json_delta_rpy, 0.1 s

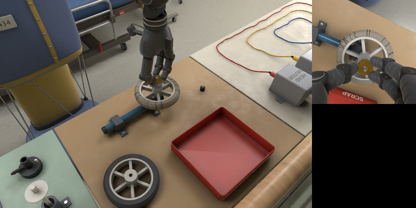R 608 222 888, -1 0 -100, -31 95 0, 19, tips 0 -22 176, 15 20 178, -15 19 177. Camera 1031 -122 1384, -52 41 -75, 64 76 -2

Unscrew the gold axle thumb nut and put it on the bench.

{"arm": {"position": {"x": 0.5, "y": 0.1, "z": 0.0}, "rotation": {"roll": 0.0, "pitch": 0.1, "yaw": 10.9}, "grip": 0.03}}
